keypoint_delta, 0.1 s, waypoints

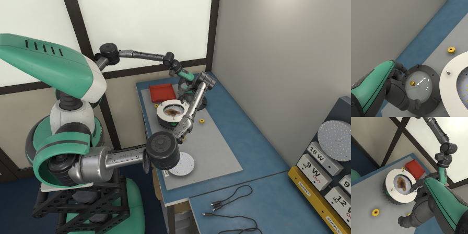R 46 615 760, 0 100 1, -50 -1 86, 48, tips 15 3 124, 15 88 123, 6 44 74, -10 40 66, -21 39 60. L 63 692 1010, 2 100 1, -100 2 1, 48, tips 15 -3 124, 15 -89 125, 6 -43 74, -10 -40 66, -21 -39 59. Base. Camera 1605, -1 67 74, 100 1 0

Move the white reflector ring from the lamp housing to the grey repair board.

R482553529496500513510501488t501511485i500492486m500500500r500500500l500500500 L424504453524498527470500464t501489487i501510486m500500500r500499499l500500500 B500500500
